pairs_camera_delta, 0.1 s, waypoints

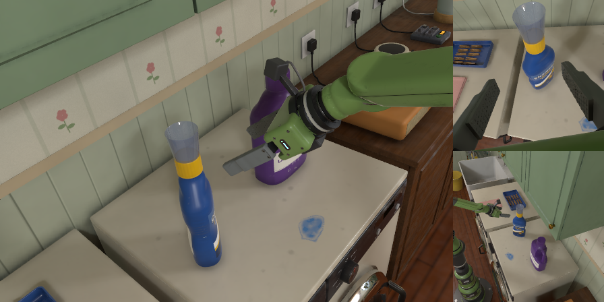R 28 -4 667, -64 34 68, 41 -60 68, 86. Camera 735, -11 -78 -61

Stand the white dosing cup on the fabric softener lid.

position x=+17 y=+4 z=-14 rotation rx=-0.4 ry=+0.5 rz=+0.2 grip=-1
